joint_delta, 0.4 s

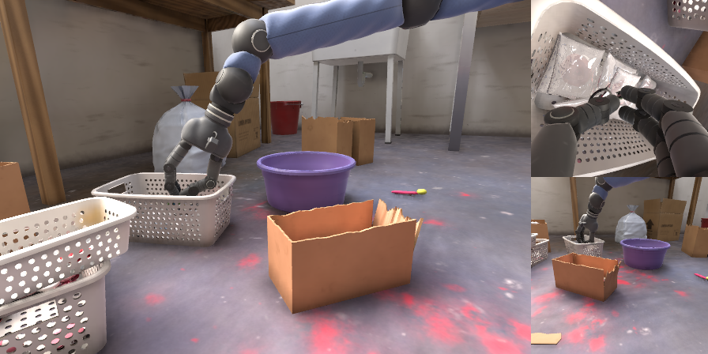R joints 80 29 -97 39 -48 -9 101, 1161 -458 107, 50 -11 -86, 87 0 50, 0, tips 0 -11 176, 15 11 179, -15 10 178. Torso joints 13. Camera 1135 235 309, -23 -94 -26, -97 25 -3

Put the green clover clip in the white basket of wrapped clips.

R494496501492506501496500t500501500i500497499m500499501
